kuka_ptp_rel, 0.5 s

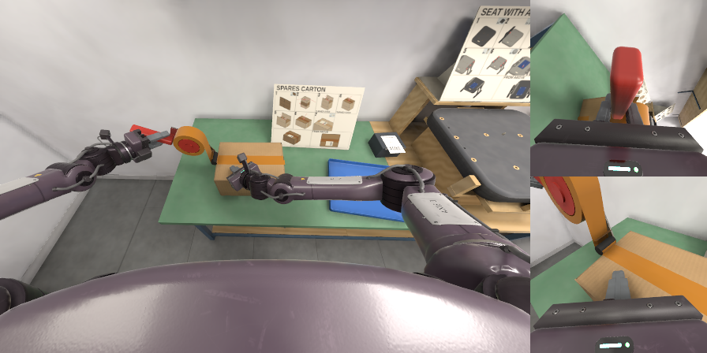R joints 59 21 -102 93 7 -38 71, 529 128 909, 67 54 -50, 64 -76 3, 0. L joints 74 81 -108 90 14 27 -33, 595 369 1020, 76 -58 -29, -1 -45 89, 22. Torso joints 792. Base. Head 0 57. Camera 122 3 1490, 54 0 -84, 0 -100 0

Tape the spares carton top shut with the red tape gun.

R: PTP_REL {A1 0.03, A2 0.07, A3 0.00, A4 0.18, A5 0.02, A6 -0.11, A7 -0.02}
R: GRIP(0.5)
L: PTP_REL {A1 3.63, A2 -0.82, A3 -5.55, A4 -1.37, A5 2.47, A6 0.57, A7 1.14}
L: GRIP(0.0)
